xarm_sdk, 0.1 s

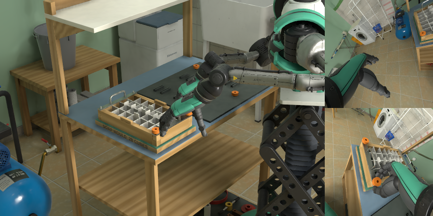R 407 1 894, 0 0 -100, 95 31 0, 29, tips 14 24 124, 24 68 125, 6 69 126, -10 40 63, -22 39 58. L 336 449 1069, 0 0 -100, -100 0 0, 96, tips 15 12 123, 21 -106 124, 4 -106 125, -13 -107 122, -28 -104 102. Base. Camera 88 1728 1833, 21 -86 -47, -97 -22 -3
right.set_servo_cartesian([406.7, 0.5, 893.6, -179.7, 0.1, 108.1])
right.set_gripper_position(261)
right.move_thumb(14.5, 24.2, 124.3)
right.move_index(23.8, 68.5, 125.3)
right.move_middle(6.4, 68.9, 125.6)
right.move_ring(-9.7, 40.4, 63.5)
right.move_little(-21.7, 39.2, 58.0)
left.set_servo_cartesian([336.0, 449.4, 1068.9, -179.8, -0.1, -90.0])
left.set_gripper_position(850)
left.move_thumb(15.1, 12.0, 123.1)
left.move_index(21.1, -105.7, 124.2)
left.move_middle(4.0, -106.2, 125.3)
left.move_ring(-12.5, -106.9, 121.5)
left.move_little(-28.1, -104.4, 102.2)
base.move(0.0, 0.0, 0.0)

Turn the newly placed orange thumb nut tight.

right.set_servo_cartesian([407.1, 0.1, 893.3, -179.9, 0.3, 108.1])
right.set_gripper_position(200)
right.move_thumb(14.8, 23.9, 124.5)
right.move_index(23.7, 61.3, 125.3)
right.move_middle(6.4, 62.1, 125.7)
right.move_ring(-9.7, 40.4, 66.2)
right.move_little(-21.6, 38.6, 59.4)
left.set_servo_cartesian([336.1, 449.2, 1069.0, -179.8, -0.1, -90.0])
base.move(0.0, -0.1, 0.0)
